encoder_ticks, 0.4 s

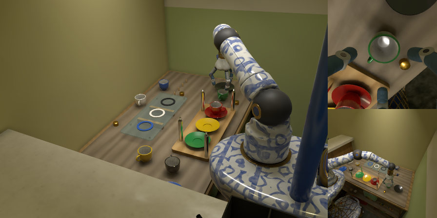R joints 45 67 -38 54 37 69 97, 368 -538 118, -1 1 -100, -99 -11 0, 79, tips 0 -48 147, 41 24 147, -41 24 147. Torso joints 576. Base. Camera -23 793 839, 42 -74 -53, -89 -45 -7
2555,2812,1621,2661,2467,2837,3156,79,0,-48,147,41,24,147,-41,24,147,576,0,0,2048

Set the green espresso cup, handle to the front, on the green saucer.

2572,2848,1628,2613,2471,2835,3161,80,0,-48,147,41,24,147,-41,24,147,576,0,0,2048
